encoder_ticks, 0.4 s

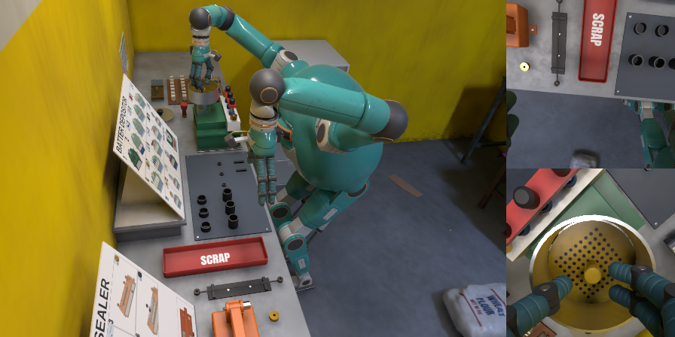R joints 133 76 -72 110 120 -102 20, 430 -180 231, -2 4 -100, 68 73 1, 32, tips 0 -25 146, 12 24 147, -12 24 147. L joints 40 132 1 87 -50 104 -81, 394 464 301, 0 0 -100, 0 -100 0, 126, tips 0 75 145, 12 -74 147, -12 -74 147. Torso joints 378. Base. Camera 606 1088 862, -23 -74 -63, -97 25 7
3565,2916,1228,3296,3413,893,2281,32,0,-25,146,12,24,147,-12,24,147,2500,3546,2058,3033,1474,3232,1126,126,0,75,145,12,-74,147,-12,-74,147,378,0,0,2048

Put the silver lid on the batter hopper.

3577,2918,1235,3168,3394,815,2172,33,0,-25,146,12,25,147,-12,24,147,2496,3548,2060,3032,1475,3232,1126,126,0,75,145,12,-74,147,-12,-74,147,377,0,0,2048
